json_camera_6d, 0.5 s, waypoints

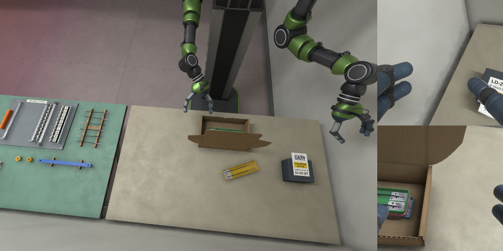R 49 -79 915, -9 97 23, -99 -5 -14, 114, tips 0 -67 146, 12 65 147, -12 65 147. L 625 38 679, 50 80 33, -86 43 27, 59, tips 0 38 146, 12 -37 146, -12 -38 146. Base. Camera 995, -1 -35 -94
{"right": {"position": [0.049, -0.079, 0.915], "rotation": [0.125, 0.239, -0.963, -0.988, -0.054, -0.142], "gripper": 0.114, "thumb": [0.000, -0.067, 0.146], "index": [0.012, 0.065, 0.147], "middle": [-0.012, 0.065, 0.147]}, "left": {"position": [0.625, 0.038, 0.679], "rotation": [-0.074, 0.415, -0.907, -0.861, 0.432, 0.268], "gripper": 0.059, "thumb": [0.000, 0.038, 0.146], "index": [0.012, -0.037, 0.146], "middle": [-0.012, -0.038, 0.146]}, "base": [0.000, 0.000, 0.000]}

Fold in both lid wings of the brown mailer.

{"right": {"position": [0.042, -0.041, 0.853], "rotation": [0.428, 0.094, -0.899, -0.900, 0.138, -0.414], "gripper": 0.075, "thumb": [0.000, -0.046, 0.146], "index": [0.012, 0.044, 0.147], "middle": [-0.012, 0.044, 0.147]}, "left": {"position": [0.526, 0.031, 0.727], "rotation": [-0.524, 0.242, -0.817, -0.849, -0.064, 0.525], "gripper": 0.032, "thumb": [0.000, 0.027, 0.144], "index": [0.012, -0.028, 0.146], "middle": [-0.012, -0.028, 0.145]}, "base": [0.000, 0.000, 0.000]}
